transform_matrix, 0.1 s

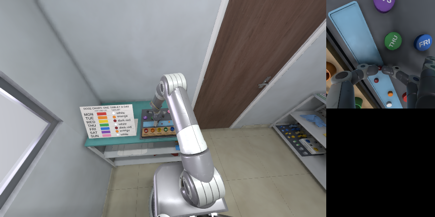R 623 137 21, 8 -4 -100, 89 -45 9, 7, tips 0 -18 158, 30 119 162, 0 12 159, -30 121 160. Base. Camera 18 149 921, 65 -6 -76, -10 -100 0
matrix: 0.448 0.890 0.083 0.623 0.894 -0.446 -0.039 0.137 0.003 0.092 -0.996 0.021; gripper: 0.007; thumb: 0.000 -0.018 0.158; index: 0.030 0.119 0.162; middle: 0.000 0.012 0.159; ring: -0.030 0.121 0.160
base: 0.000 0.000 0.000

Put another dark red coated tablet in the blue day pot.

matrix: 0.448 0.890 0.083 0.622 0.894 -0.446 -0.039 0.135 0.003 0.092 -0.996 0.032; gripper: 0.000; thumb: 0.000 -0.014 0.156; index: 0.030 0.113 0.166; middle: 0.000 0.008 0.157; ring: -0.030 0.112 0.166
